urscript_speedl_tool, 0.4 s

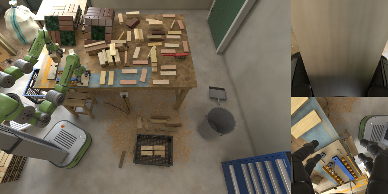R -519 1159 765, 0 100 0, -47 0 -88, 90, tips 18 -53 147, 18 53 147, -18 53 147, -18 -53 147. L -835 1192 1048, 0 100 0, -99 0 -13, 43, tips 18 29 145, 18 -30 146, -18 -31 146, -18 29 146. Base. Camera 2091, 1 89 45, 100 -2 0

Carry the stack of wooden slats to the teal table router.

speedl(in_tool([0.000, 0.000, 0.000, 0.00, 0.00, 0.00]), a=5) # right
rq_move(73) # right
set_thumb([0.000, 0.000, 0.000]) # right
set_index([0.000, 0.000, 0.000]) # right
set_middle([0.000, 0.000, 0.000]) # right
set_ring([0.000, 0.000, 0.000]) # right
speedl(in_tool([0.000, 0.000, 0.000, 0.00, 0.00, 0.00]), a=5) # left
rq_move(197) # left
set_thumb([0.000, 0.000, 0.000]) # left
set_index([0.000, 0.000, 0.000]) # left
set_middle([0.000, 0.000, 0.000]) # left
set_ring([0.000, 0.000, 0.000]) # left
set_base([0.008, 0.011, 0.001])
